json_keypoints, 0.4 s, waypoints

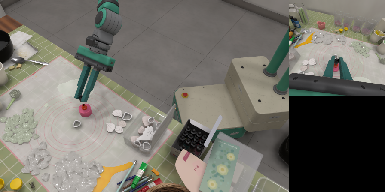R 614 329 98, 44 59 -67, 80 -59 0, 18. Camera 464 887 794, -8 -61 -79, -99 12 0
{"arm": {"points": [561.4, 258.3, 179.3, 598.8, 340.8, 98.3, 629.6, 318.1, 98.4]}}

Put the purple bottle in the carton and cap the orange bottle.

{"arm": {"points": [562.2, 258.5, 155.1, 607.0, 335.5, 74.1, 623.0, 323.6, 74.2]}}
